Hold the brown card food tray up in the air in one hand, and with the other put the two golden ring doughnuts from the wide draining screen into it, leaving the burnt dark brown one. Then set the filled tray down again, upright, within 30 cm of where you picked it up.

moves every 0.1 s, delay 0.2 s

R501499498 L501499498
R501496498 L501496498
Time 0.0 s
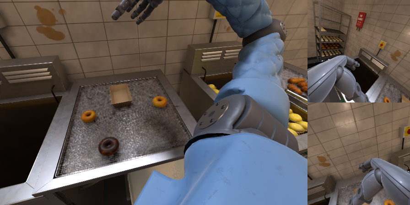C539 R477516368424563516523503597096t517487622i529606624m506607625r482607621e573528347 L400519261520560577598495478096t517513622i529394624m506393625r482393621e387538164

R502490498e503489497 L501490498e501498505
R502483498e505480496 L502483498e502494507
R503477498e506472494 L502478498e503489507
R502473498e506466492 L502474498e503486508
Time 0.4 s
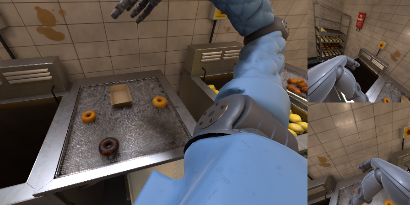C539 R477513368424563516523503597096t517487622i529606624m506607625r482607621e574524345 L401516261520560577597495478096t517513622i529394624m506393625r482393621e387537166

R500475498e505468493 L501476499e503486506
R500479499e504473495 L500479499e503486503
R501482499e504477496 L500482499e503487502
R501481499e503476496 L500480498e503487502
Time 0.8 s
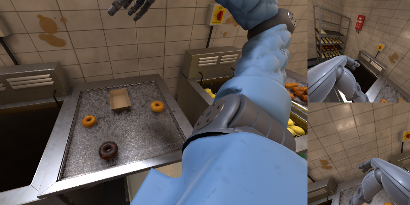C539 R481512374424563517524503597096t517487622i529606624m506607625r482607621e579520348 L403515268521560577597495477096t517513622i529394624m506393625r482393621e390539176

R501480498e503477497 L501481498e503487502
R501480498e502476497 L501481499e503486502
R500479499e502475497 L500479499e503485503
R500480499e502475497 L500480499e503486502
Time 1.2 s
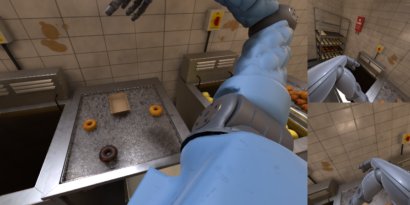C539 R475508371424563516522503597096t517487622i529606624m506607625r482607621e575514345 L399511264520560577598495479096t517513622i529394623m506393625r482393621e389537172

R500480499e502475497 L500481499e503487502
R500480499e502475497 L500480499e503487504
R500482498e501477498 L500483499e503489504
R500488498e501484500 L500488499e502494503
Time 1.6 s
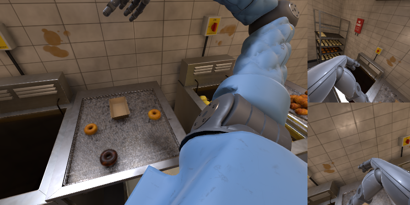C539 R473511371424563516522503597096t517487622i529606623m506607625r482607621e574516343 L397514263520560577598495479096t517513622i529394624m506393625r482393621e388542172

Re500492501 Le501500503
hold
hold
R501497499 L501498498
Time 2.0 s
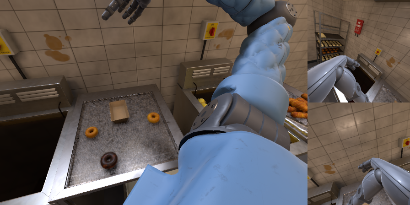C539 R471514379424563516522503597096t517487622i529606623m506607625r482607621e573516351 L395516271520560577598495479096t517513622i529394623m506393625r482393621e387545182

hold
hold
Lr500502501
Lr502525501
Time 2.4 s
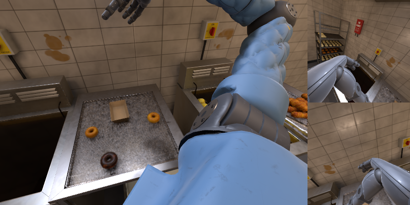C539 R471513379424563516522503597096t517487622i529606623m506607625r482607621e573515351 L395516271520560577598495479096t517513622i529394624m506393625r482393621e388545182

Lr505554485
Lr505560459
Lr502540447
hold
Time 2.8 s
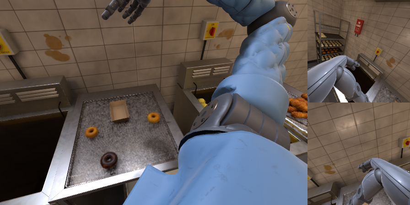C539 R471513379424563516522503597096t517487622i529606623m506607625r482607621e573515351 L395516271520560577598495479096t517513622i529394624m506393625r486446606e388545182

hold
Lr500500495
hold
Rr500498500
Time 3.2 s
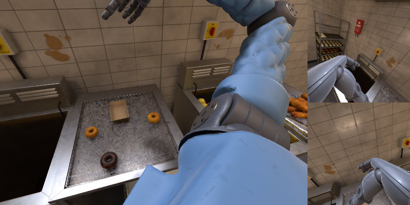C539 R471513379424563516522503597096t517487622i529606624m506607625r482607621e573515351 L395516271520560577598495479096t517513622i529394624m506393625r487460568e388544182

Rr502475501
Rr505446485
Rr505441460
Rr502460446
